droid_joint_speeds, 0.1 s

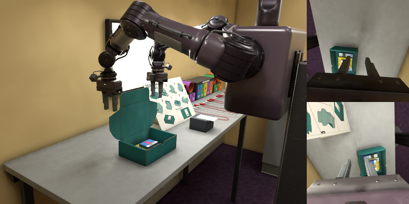R joints 113 16 -131 65 -67 37 -125, 610 -171 1163, -4 4 -100, -99 12 5, 39. L joints 112 13 -132 63 -67 38 -131, 615 155 1161, -4 -3 -100, 100 0 -4, 42. Torso joints 915. Base. Camera -175 902 1474, 58 -77 -25, -80 -61 3

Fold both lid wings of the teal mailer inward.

[-0.03, -0.09, -0.06, -0.10, 0.02, 0.07, -0.16, 0.65, 0.01, 0.00, 0.01, 0.01, 0.00, -0.01, 0.01, 0.62, -0.001, 0.000, 0.000, 0.00]
